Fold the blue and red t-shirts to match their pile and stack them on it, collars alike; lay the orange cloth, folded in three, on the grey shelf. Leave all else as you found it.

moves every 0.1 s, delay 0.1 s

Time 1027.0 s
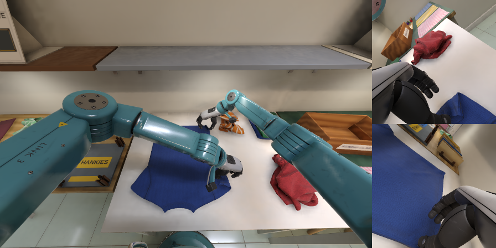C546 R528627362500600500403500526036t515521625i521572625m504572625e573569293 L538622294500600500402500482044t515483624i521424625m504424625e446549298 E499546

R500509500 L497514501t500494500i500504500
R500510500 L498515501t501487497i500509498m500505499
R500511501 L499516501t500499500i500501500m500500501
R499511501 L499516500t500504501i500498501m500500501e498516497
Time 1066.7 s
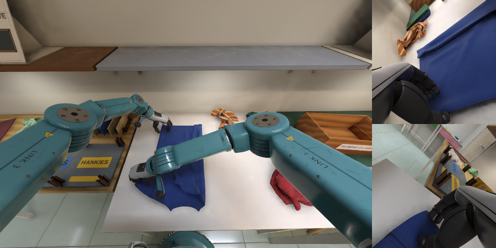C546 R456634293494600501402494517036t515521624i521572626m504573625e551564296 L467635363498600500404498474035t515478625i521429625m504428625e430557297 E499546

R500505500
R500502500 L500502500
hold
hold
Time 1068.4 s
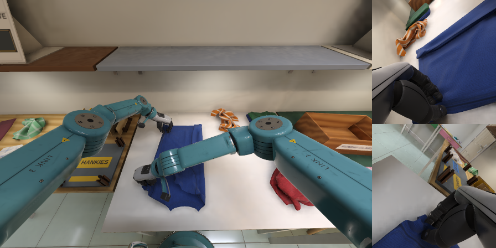C546 R459635292494600501402493517006t515533625i521553626m504556626e554565296 L470635364498600500404498474007t515465624i521443625m504444625e436560296 E499546

Rt500507499m500493499 Lt500495500i500505500m500505500
Rt500503499i500497499m501492499 Lt500496500i500505500m500505500
Rt500511497i499493497m501495497 Lt500494500i500505500m500505500
Rt502523492i498485494m501492495 Lt500494500i500506499m500505500
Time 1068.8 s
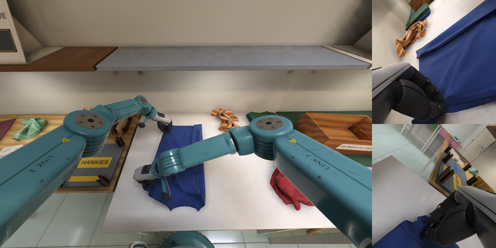C546 R459635292494600501402493517004t515533625i522551626m504552627e554564296 L470635364498600500404498474000t515462625i521447626m504449626e436560296 E499546

Rt503534486i497478490m501489493 Lt500492499i500506498
Rt504535484i496477489m501488493 Lt501489497i499507498m500503499
Rt503535484m501487493 Lt502477491i498514494m501508496
Ri497478489 Lt504467484i497521490m501511493
Lt505464483i497523489m501512493
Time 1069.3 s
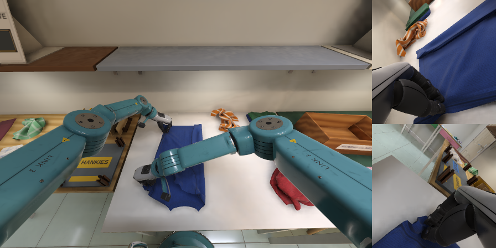C546 R459635292494600501402494517002t515534625i522550625m504553626e554564296 L470635364498600500404498474000t514461626i522449626m504451626e436560296 E499546

hold
R501498501500500501500t504535484 L500499500
R503492501 L501494500499500500500
R506486501501500503500 L503489501
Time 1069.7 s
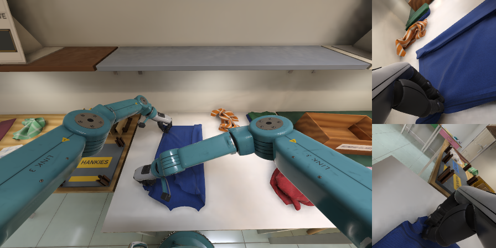C546 R460634292493600501402493517002t515534625i521550625m504552626e555564296 L471635363498600499403497474000t514459625i522450626m505451626e435559297 E499546

R509481500501500504500 L505487500500500501500
R512480500501500505500 L506487499500499502500
R515482500501500505500 L507487500m500515492e492489502
R517485500501499505500 L509490499499499501500t507468484
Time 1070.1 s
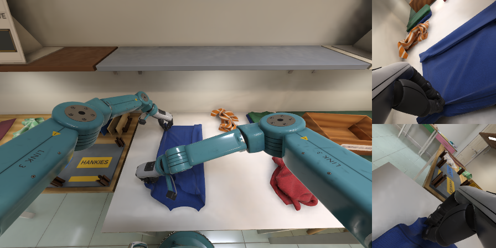C546 R464626292487599503402487517001t515535625i521550625m504552626e565562297 L473630363495600499404495473000t511457624i520458623m506447628e432553298 E499546

R519487500500499505500 L509491500
R521489500500500505500e529497496 L511492500500499501500
R522492500501500506500e530499494 L512494499500498501500
R519495500501500506500 L510496499
